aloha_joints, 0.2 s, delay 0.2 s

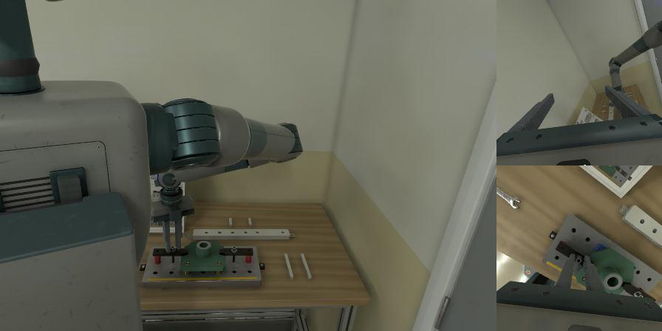R joints 59 59 -94 121 59 -73 -114, 433 -306 89, 0 0 -100, 3 -100 0, 23. L joints 50 17 -6 106 101 -82 134, 596 50 616, 4 -100 -7, -94 -1 -35, 128. Torso joints 930. Base. Camera -497 -53 805, 80 -44 -41, -46 -89 6
[0.864, 0.299, -0.113, 1.855, 1.761, -1.428, 2.331, 1.00, 1.026, 1.025, -1.642, 2.116, 1.028, -1.272, -1.984, 0.18, 0.930, 0.000, 0.000, 0.000]

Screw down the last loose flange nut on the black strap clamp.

[0.865, 0.299, -0.113, 1.855, 1.761, -1.428, 2.331, 1.00, 1.110, 1.020, -1.748, 2.117, 1.041, -1.226, -2.571, 0.13, 0.930, 0.000, 0.000, 0.000]
